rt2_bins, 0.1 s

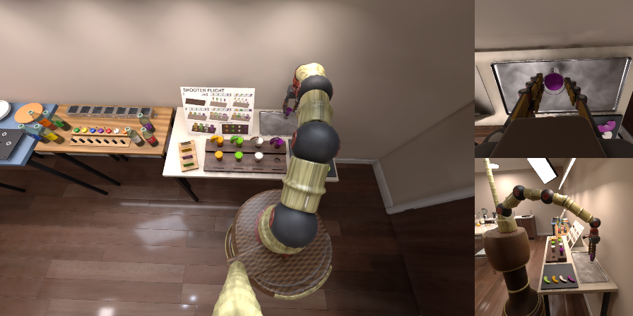R 661 -450 90, 1 0 -100, -40 -92 0, 48. Camera 39 161 1034, 40 -16 -90, -37 -93 0

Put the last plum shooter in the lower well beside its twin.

0 128 128 133 128 128 128 171
